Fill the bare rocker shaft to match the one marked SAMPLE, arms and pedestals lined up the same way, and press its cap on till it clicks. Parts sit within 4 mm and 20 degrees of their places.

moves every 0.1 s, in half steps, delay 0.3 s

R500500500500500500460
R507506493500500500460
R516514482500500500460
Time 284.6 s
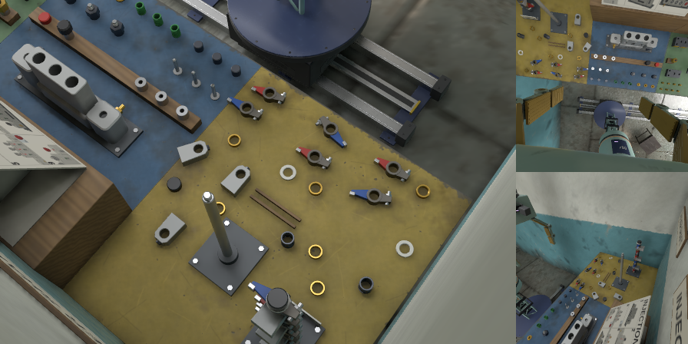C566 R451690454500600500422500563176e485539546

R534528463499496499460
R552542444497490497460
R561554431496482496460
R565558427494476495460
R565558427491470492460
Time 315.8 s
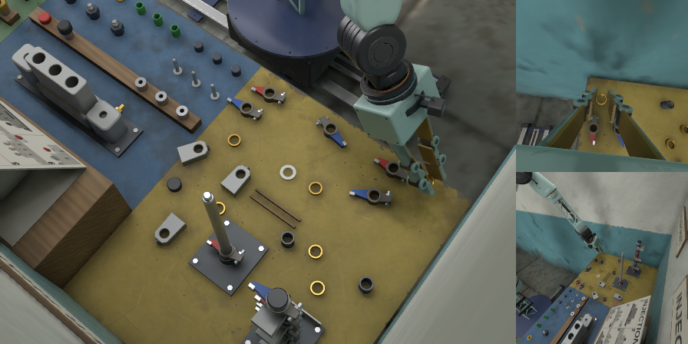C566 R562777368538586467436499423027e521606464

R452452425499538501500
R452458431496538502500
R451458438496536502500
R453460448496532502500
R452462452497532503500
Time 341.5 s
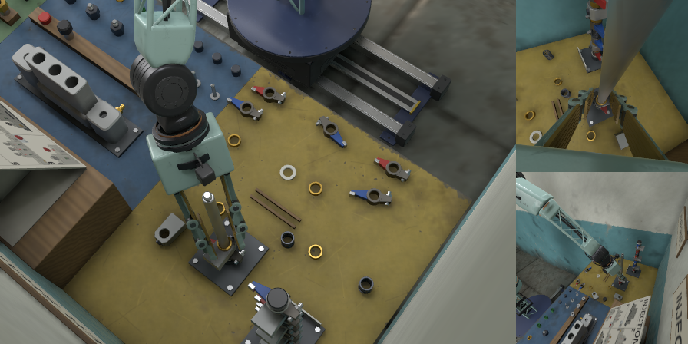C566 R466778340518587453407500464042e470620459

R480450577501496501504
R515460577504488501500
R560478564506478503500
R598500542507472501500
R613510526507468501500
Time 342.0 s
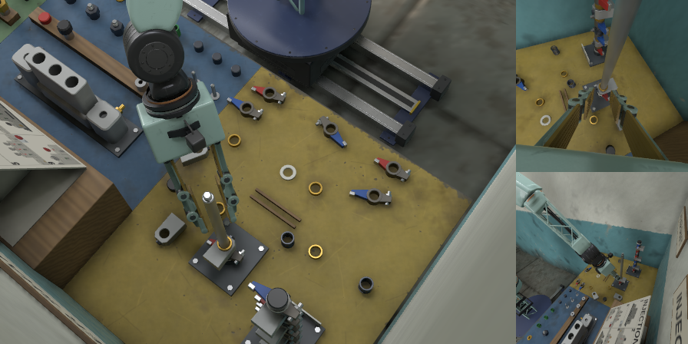C566 R463769355519586453408499462046e468606467

R618516517506466500500
R621520517506466500500
R620516518504466498500
R618516517503466497500
R617516516500466497500
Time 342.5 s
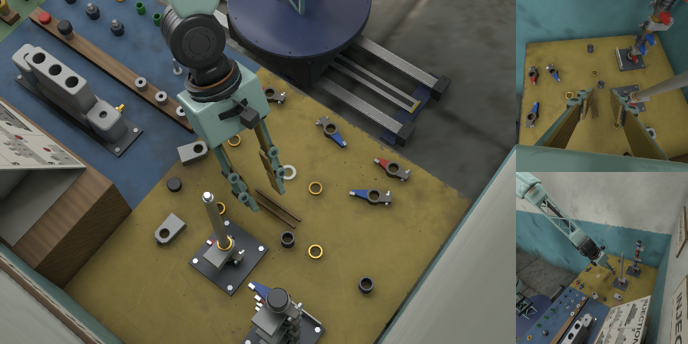C566 R491771362528588462421499439046e480604466

R618516514498466496500
R618518514500466494500
R612520514500468494500
R601532515500472494500
R584542513497478494500
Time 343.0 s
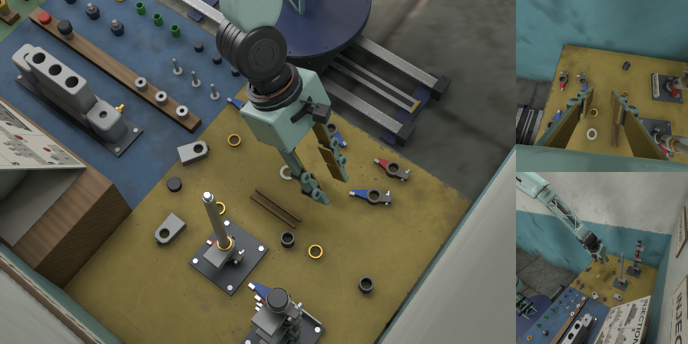C566 R521776366538588472442499419046e494608462

R553544508497488494500
R524534503498494496500
R504518501
R499508499
hold
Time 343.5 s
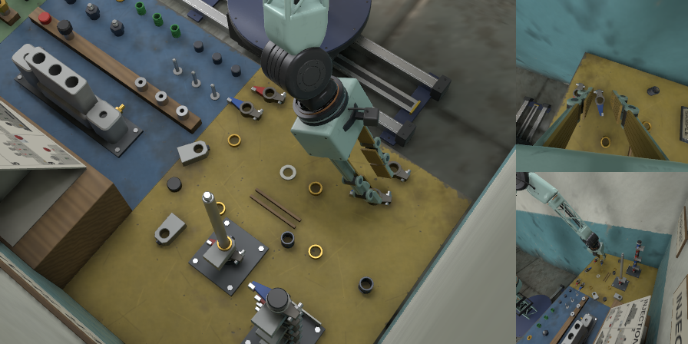C566 R539784369544587478456500410046e503616457

hold
R500508500
R500516500
R500532500
R500540500
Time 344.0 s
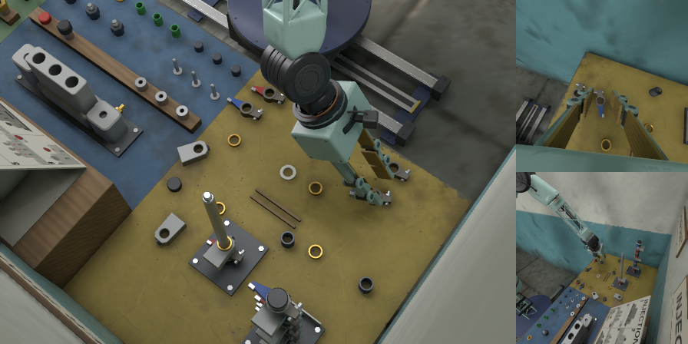C566 R539786369545587478456500410046e502617457

R500544500
R500540500
R500528500
R500516500
hold
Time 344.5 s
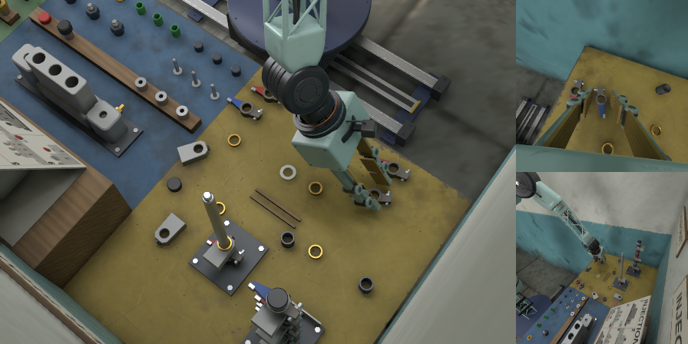C566 R539795369545587479456500410046e502624453

hold
hold
R500500500500500500478
hold
hold
hold
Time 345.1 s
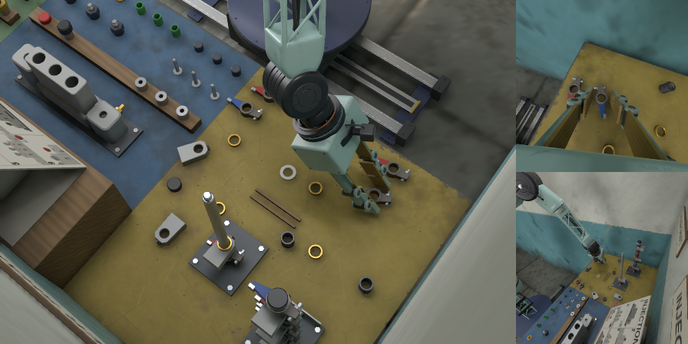C566 R539797369545587478456500410046e502626452

hold
hold
R500500500500500500492
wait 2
R500480500
R499458499
R490424496500502500500
R477402492500504500500
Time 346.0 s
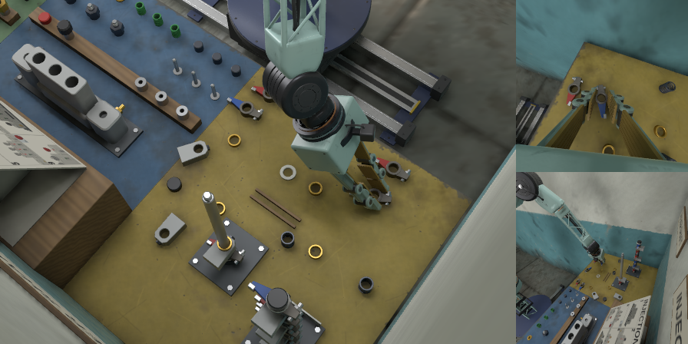C566 R539797369545587478456500410030e502625453

R456394483503508500500
R438400475503510500500
R427410470501512499500
R424410470500512500500
R425410472500514500500
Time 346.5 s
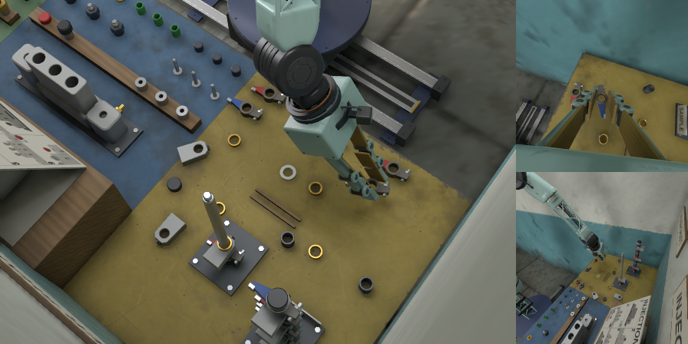C566 R531774366543587475451500413030e498609461

R427412470500514500500
R424412470500514500500
R424410470500514500500
R424410470500514500500
R425410472499514501500
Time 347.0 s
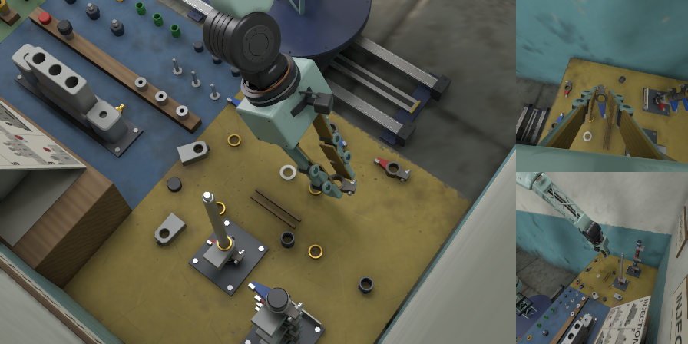C566 R511751358541586471441500419030e488598469

R425410472499514501500
R427412470499514501500
R425410469500514500500
R427412470500514500500
R425424472497512500500
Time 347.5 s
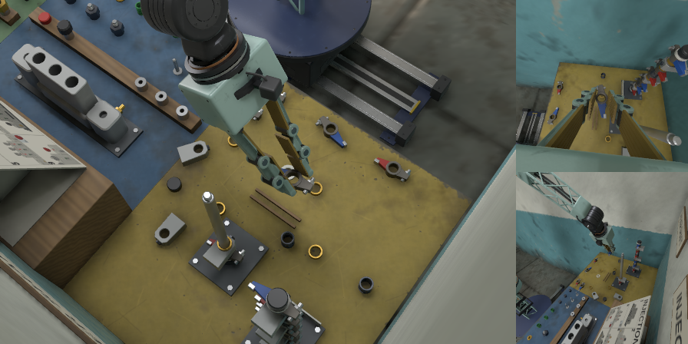C566 R492728351537587466432500427030e480590476

R428440471497508500500
R441464475497506500500
R460486482
R481498491
hold
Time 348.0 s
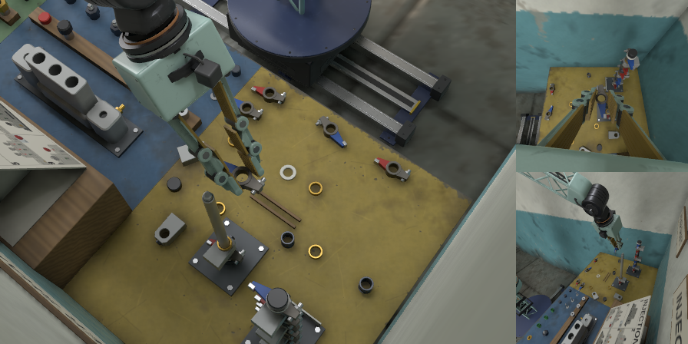C566 R475711345534587463426501433030e473589479

hold
hold
R491502497
R483502492
R473508488
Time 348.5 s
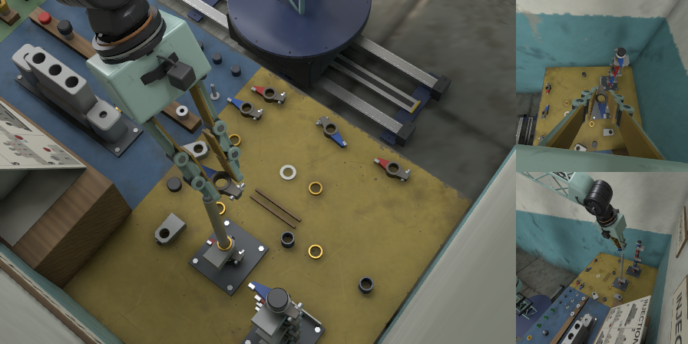C566 R471711343533586462425500434030e472589479

R470516488
R478524491
R490528496
R499532499
R500536500
